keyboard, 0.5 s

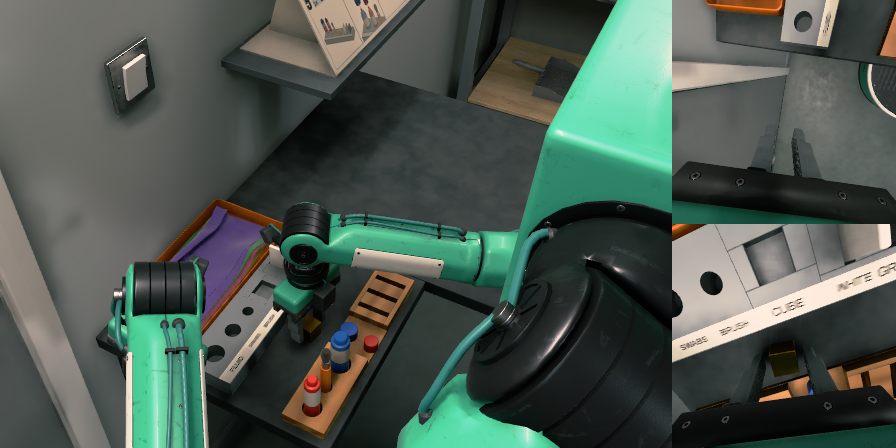R -27 926 726, 1 100 0, 61 -1 79, 46. L -217 772 512, -23 96 13, 84 26 -47, 20. Base. Camera 947, 1 69 72, 100 -2 0

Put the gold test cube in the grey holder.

R> a1 f1 w1 x46
